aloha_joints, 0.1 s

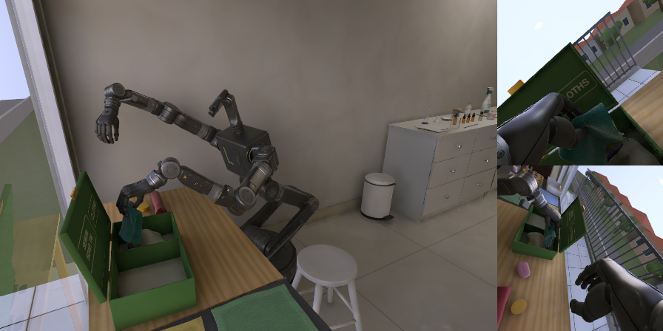R joints 143 13 -108 28 -46 83 152, 695 -133 1074, 0 0 -100, 68 74 0, 28, tips 15 26 124, 21 68 126, 4 68 125, -13 69 122, -28 71 109. L joints 89 32 -36 76 49 -70 9, 763 230 895, 33 -9 -94, -90 26 -34, 4, tips 18 -38 124, 22 -58 126, 5 -56 125, -13 -50 122, -27 -53 109. Torso joints 98. Base. Camera 978 1249 1419, -56 -75 -35, -80 60 -1
[1.561, 0.556, -0.629, 1.334, 0.863, -1.213, 0.154, 0.04, 0.018, -0.038, 0.124, 0.022, -0.058, 0.126, 0.005, -0.056, 0.125, -0.013, -0.050, 0.122, -0.027, -0.053, 0.109, 2.498, 0.223, -1.887, 0.496, -0.807, 1.449, 2.645, 0.29, 0.015, 0.026, 0.124, 0.021, 0.068, 0.126, 0.004, 0.068, 0.125, -0.013, 0.069, 0.122, -0.028, 0.071, 0.109, 0.098, 0.000, 0.000, 0.000]

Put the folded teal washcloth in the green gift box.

[1.530, 0.563, -0.629, 1.352, 0.853, -1.194, 0.161, 0.00, 0.019, -0.067, 0.110, 0.020, -0.039, 0.118, 0.005, -0.048, 0.121, -0.013, -0.050, 0.122, -0.027, -0.053, 0.109, 2.497, 0.223, -1.887, 0.496, -0.807, 1.449, 2.645, 0.29, 0.015, 0.025, 0.124, 0.021, 0.068, 0.126, 0.004, 0.068, 0.125, -0.013, 0.069, 0.122, -0.028, 0.071, 0.109, 0.098, 0.000, 0.000, 0.000]
